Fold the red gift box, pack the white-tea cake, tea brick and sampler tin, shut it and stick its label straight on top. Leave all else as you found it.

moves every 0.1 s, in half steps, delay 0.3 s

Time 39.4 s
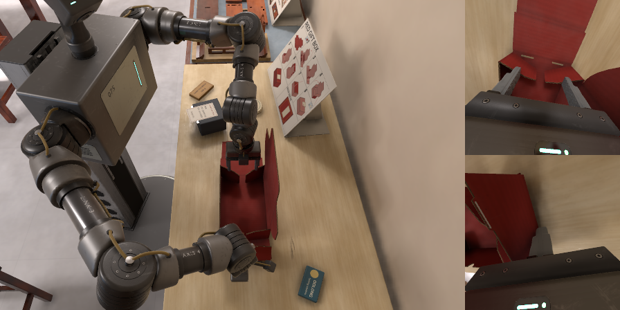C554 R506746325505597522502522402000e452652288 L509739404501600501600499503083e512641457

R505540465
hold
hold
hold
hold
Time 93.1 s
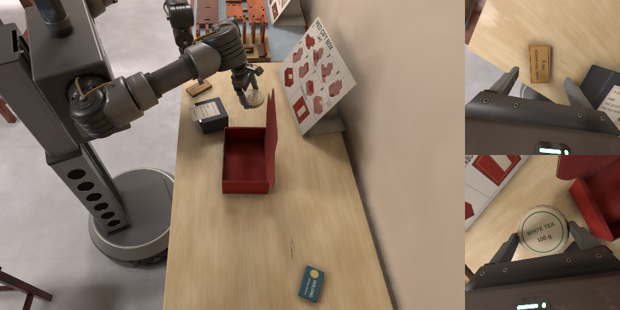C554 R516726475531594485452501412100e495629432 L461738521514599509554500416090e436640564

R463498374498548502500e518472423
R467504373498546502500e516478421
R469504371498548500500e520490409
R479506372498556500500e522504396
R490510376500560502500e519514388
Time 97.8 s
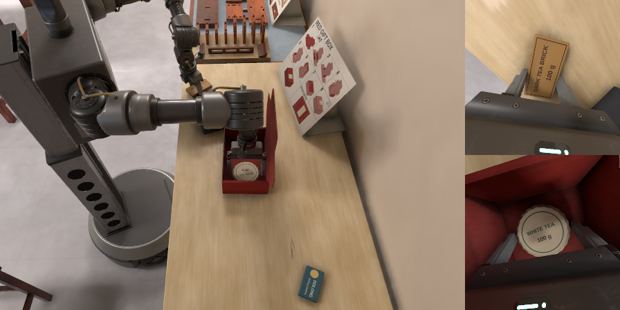C554 R513755408500594465400500501110e508647389 L458757523513599511564500423057e436656565

R474392499e483418480 L504418453500510500500e520430465
R453406496500498500500e480422483 L507424428500518500500e531434441
R451426482500480502500e479432477 L509432414500522500500e534422421
R462440469502458502496e477442461 L508434412500522500500e527422418
R487448459502432502500 L506444425500518500500e518442435
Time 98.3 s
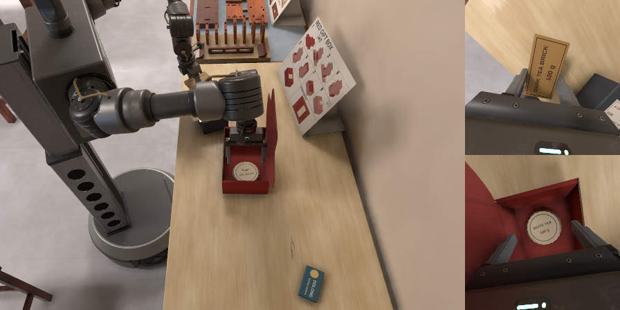C554 R509731408500594466400501500110e504627383 L459739516514599510559499419057e439640558

R513452458504412503494 L503460445500512500500
R529454460505404505500 L502478471500506500500
R535460459503404504497
R541468456503406504500
R542472452503408504500e443520372
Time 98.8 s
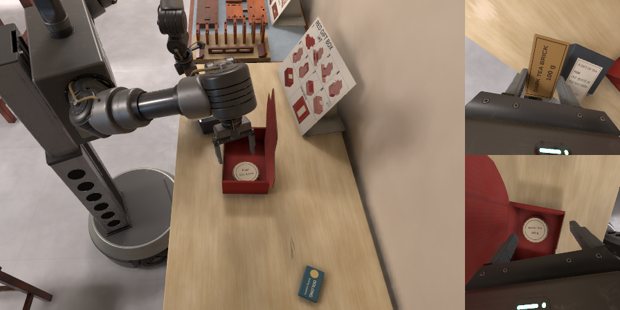C554 R505715399516595474416500447104e497616364 L460725497516598508546500411057e444626543

R536476455501420504500e445526390
R525480462500436502500e455530417
R513486478500462502500
R505494493500486500500
hold
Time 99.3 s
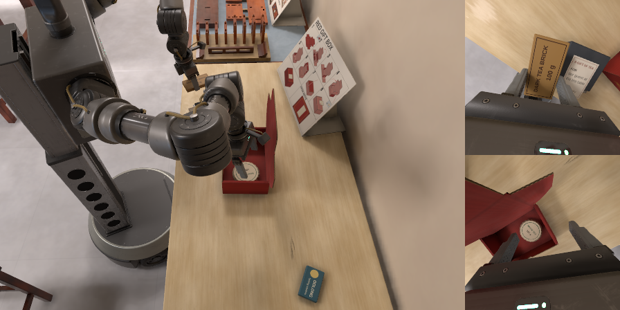C554 R515707387526596495481500402101e483621334 L461725496516598508546500411057e444626543

hold
hold
R498500500
B498500498
B489500492
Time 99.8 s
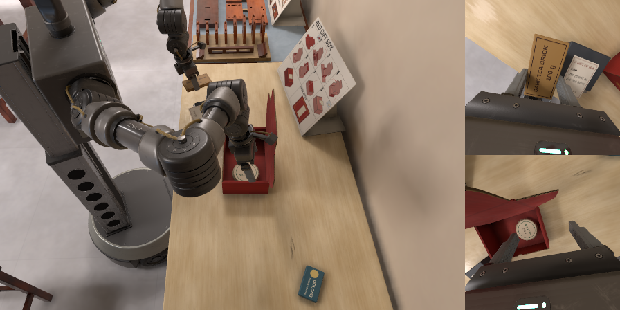C554 R517706386526596498492500400101e482622332 L461725497515598508546500411057e444626543

B476500482
B462501472
R489494491 B451502463
L491494493 B444502459
L498496498500502500500 B440502457
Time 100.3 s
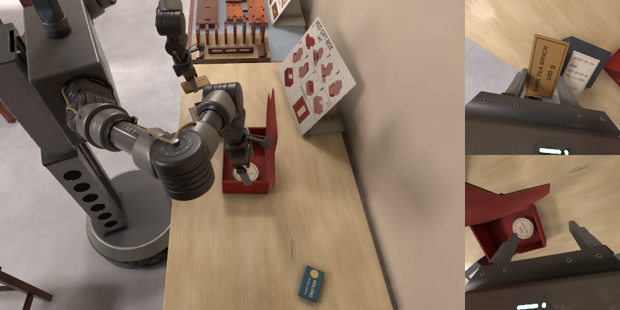C554 R512707381526597497489500401101e475622328 L458725493515599507543500410057e442626540

L500500502 B441502457
B446502460
B454502466
B465501475
L504502503 B479501486
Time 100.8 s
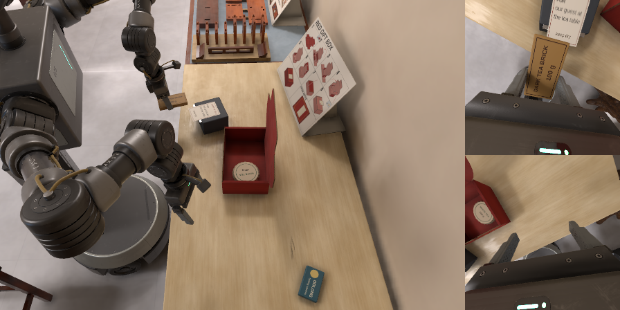C554 R467706346525596493473500404101e418623298 L433725466516599505527500404057e425626513

R509502507 B494500494
B510500492
R508504503 B525500480
B539499467
B549498457
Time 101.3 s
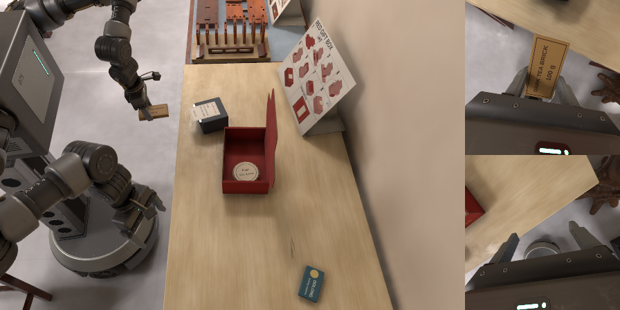C554 R447706334525596491466501406101e401622292 L422724456517598504520500402057e419626506

R501504494 B555498452
R502502498 B556498453
B553498456
B545499461
B533499472
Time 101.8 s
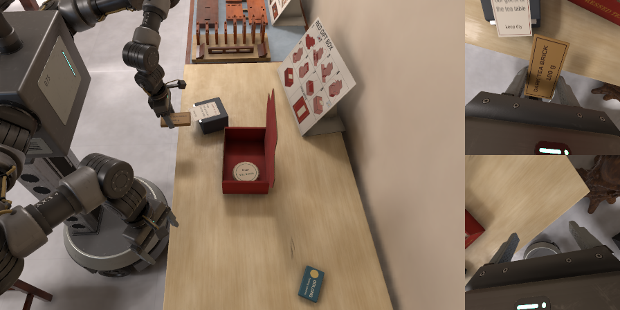C554 R457706322524596488455500411101e404623285 L447725446517599501508500400057e450626495

B518500484
R494496503 B510500499
B515500516
L499498506 B529501532
R513502504 B543502544
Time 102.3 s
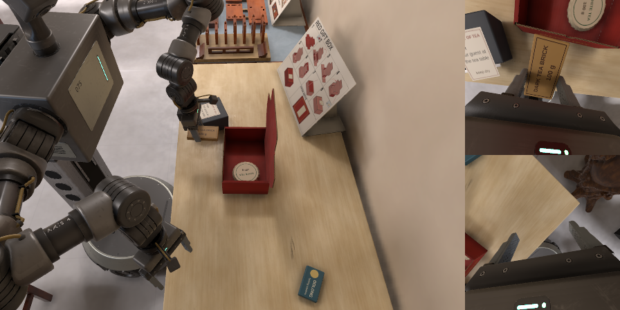C554 R465707307521597486444500417101e408623278 L471725432516599499495500400057e479626481

R519506504 L515508504500498502500 B552502552
B554503553
R496498503 B552502552
B543502542
B529501530
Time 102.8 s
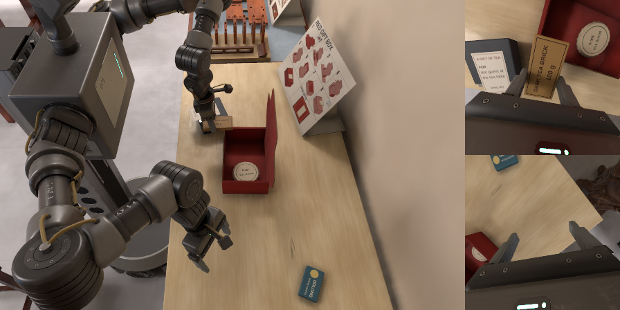C554 R503707324524597489457500410101e457622288 L490725447517599502511500401057e492626500

R494498497 L496496497 B514500514
R489498493
R489496491
hold
hold
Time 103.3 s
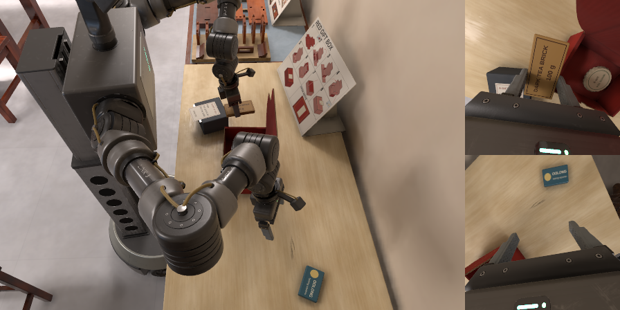C554 R531707341524597491467499405101e483622297 L504725462516599504522500402057e498626511

L504502503
hold
hold
hold
hold
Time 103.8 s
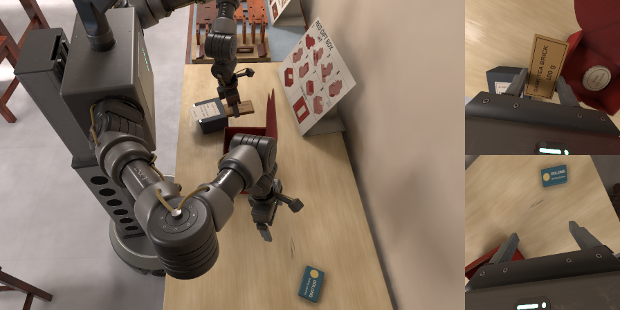C554 R530706340525597491467500405101e482623296 L503725461517599504522500402057e498626510

hold
R518518485500478502497 L497500474500506500500
R536536465500456502500 L490500443500514500500
R548550449501436504500 L487500415500520500500
R555556442501424504494 L485500403500524500500
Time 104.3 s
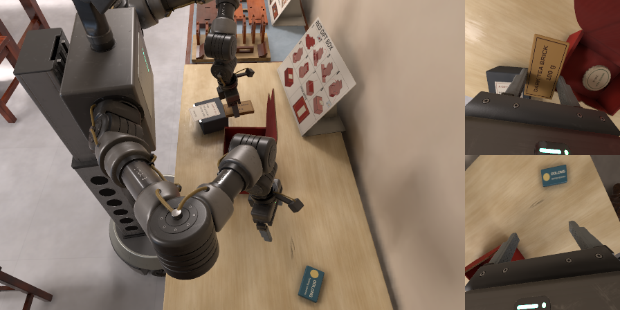C554 R530707339525597492469500405101e482624295 L503725461517599504522500402057e498626508

R559562440501414504500 L486500411500522500500
R562564437499410504500e512546496 L489502429498518498500
R564566435498406502497 L491500451498512498500
R564566433496406503500 L495500478
R560562436496412503500e567530546
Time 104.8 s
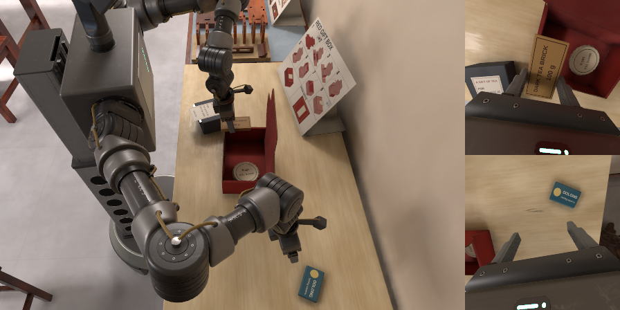C554 R542719327521598506526500403094e479634290 L499725441517599502505501400057e499628492

R551552447496430501500e563540546 L500500502
R535536463498452500500e550534540
R516516482498476498500e523518519
hold
hold
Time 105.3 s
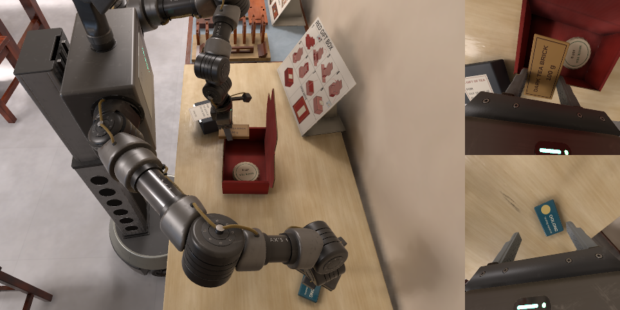C554 R559737309507598516589501454091e496645302 L498725434518598500499500400057e499628486

R500498502
hold
hold
hold
hold
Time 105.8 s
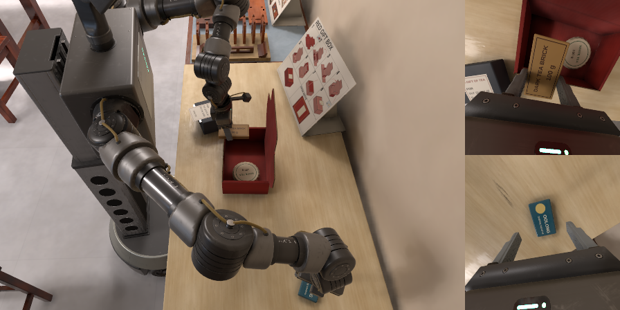C554 R559738308507598516592500460091e496646302 L498725434518598500500500400057e499628486

hold
R500498502
hold
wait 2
L522506501500502500500
L544516500
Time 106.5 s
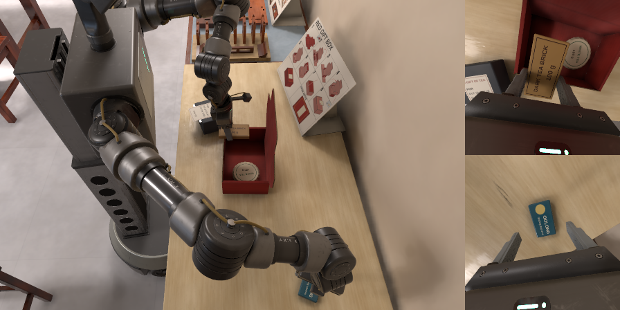C554 R560738308507598516592500460091e497646302 L498725434518598500500500400057e499628486

L559532500
R500504500 L561546500e508536503
R498522498 L538566501e510550497
R498542498e508532501 L514584500e507560489
R499558496500498500500 L502588500
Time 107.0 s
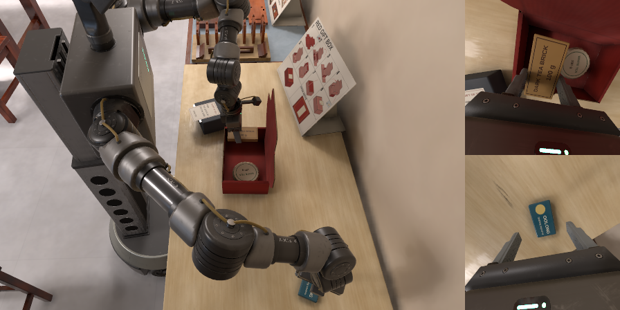C554 R560738308507598516592500460091e497646302 L509732434517599500499500400057e500634487

R499564496 L500576498
R500554498 L500556498e504558497
R500538500 L498536500e503550510
R500524500 L498524502e501534508
R498518500 L498516502
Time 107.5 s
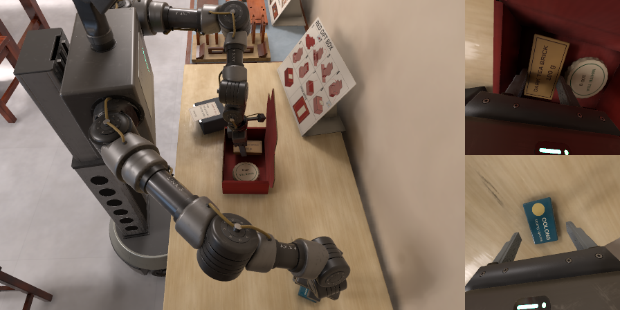C554 R560752307507598516592500461091e499655304 L512752434517599500499500400057e502650485

R500508500 L500506500
hold
hold
R498500500500500500460 L500500502500500500511
hold
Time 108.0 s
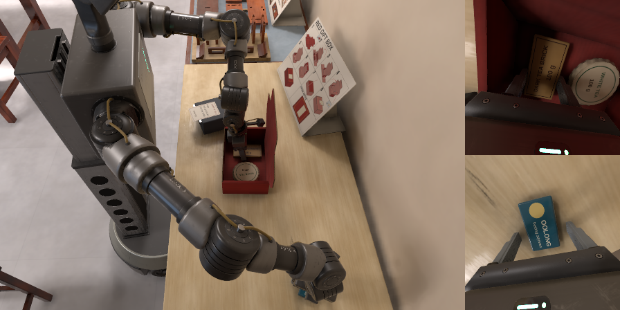C554 R560757308507598516592500461091e499658305 L511756434517598500499500400057e502655486

hold
R500498500
hold
hold
hold
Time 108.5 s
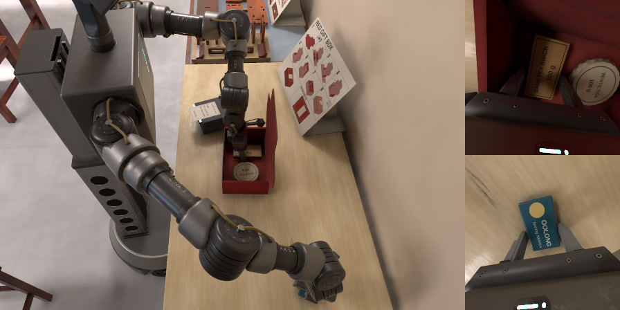C554 R559757307507598516592500461057e499658305 L511756434517598500499500400068e502655486

R500498502500500500493
R500498500500500500504
R500500500
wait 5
R500478500 L498480500
R498456502 L498456500
R487426512500502500500 L500422500
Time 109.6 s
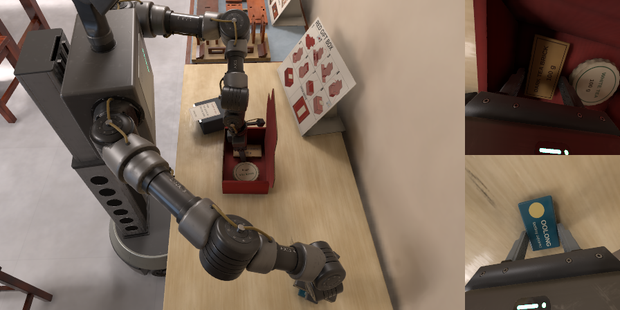C554 R559757307507598516592500461057e499658305 L511756434517598500499500400068e502655486

R475406526 L496400501
R457398542500504500500 L482394502
R443404558500506502500 L466406504
R436408565500508502500 L444434516e491440511
R434410567500508502500 L430466534e490440513
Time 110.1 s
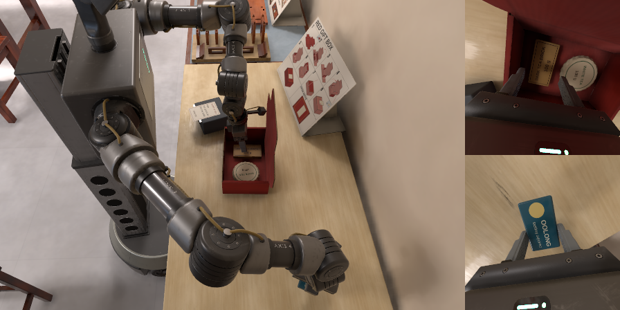C554 R555737312508598515591499459057e491647297 L510735434518598499499500400068e501640488

R435408569502508502500 L443494570e494460543
R435408569502506502500e470462486 L463512602e499490581
R437410571500506502500e477446497 L475520618e499506599
R440414577500510502500e484440504 L478522620
R443422586500516502500e498436516 L478522620
